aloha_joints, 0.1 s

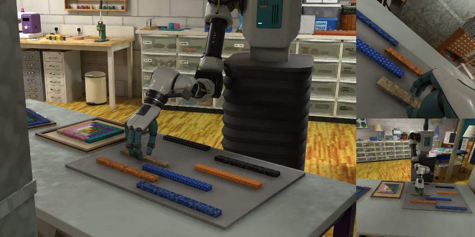R joints 24 2 81 -13 -70 24, 576 -283 872, 2 -1 -100, 92 -40 2, 26, tips 15 26 124, 24 68 125, 6 67 125, -10 41 66, -21 39 59. Torso joints 399. Base. Camera 1711 163 1316, -92 -28 -27, -29 96 0
[0.425, 0.028, 1.421, -0.234, -1.217, 0.416, 0.27, 0.015, 0.026, 0.124, 0.024, 0.068, 0.125, 0.006, 0.067, 0.125, -0.010, 0.041, 0.066, -0.021, 0.039, 0.059, 0.399, 0.000, 0.000, 0.000]

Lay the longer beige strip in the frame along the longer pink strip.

[0.421, 0.029, 1.411, -0.234, -1.206, 0.418, 0.28, 0.015, 0.026, 0.124, 0.024, 0.068, 0.125, 0.006, 0.067, 0.125, -0.010, 0.041, 0.065, -0.021, 0.039, 0.059, 0.399, 0.000, 0.000, 0.000]
